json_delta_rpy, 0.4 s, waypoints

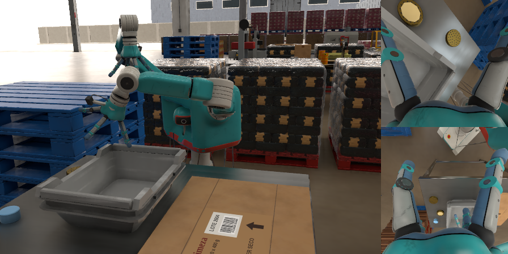R 353 43 1273, 0 0 -100, 0 100 0, 126, tips 0 -73 123, 93 0 111, 0 72 123, -94 0 110. L 567 329 1128, 35 -41 -84, 58 -61 53, 126, tips 0 105 99, 102 0 103, 0 -102 103, -102 0 103. Camera 833 1444 1446, -46 -85 -27, -88 48 -2

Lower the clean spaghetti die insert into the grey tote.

{"right": {"position": {"x": -0.5, "y": 0.0, "z": 0.3}, "rotation": {"roll": 0.0, "pitch": -0.1, "yaw": 0.0}, "thumb": {"thumb_x": 0.0, "thumb_y": 0.1, "thumb_z": 0.0}, "index": {"index_x": 3.3, "index_y": 0.0, "index_z": -3.2}, "ring": {"ring_x": -2.4, "ring_y": 0.0, "ring_z": -2.3}}, "left": {"position": {"x": 51.7, "y": -119.5, "z": 30.8}, "rotation": {"roll": 18.5, "pitch": -12.2, "yaw": -0.7}, "thumb": {"thumb_x": 0.0, "thumb_y": -0.2, "thumb_z": 0.0}, "index": {"index_x": 2.9, "index_y": 0.0, "index_z": -4.1}, "middle": {"middle_x": 0.0, "middle_y": -2.9, "middle_z": -4.1}, "ring": {"ring_x": -2.9, "ring_y": 0.0, "ring_z": -4.1}}}
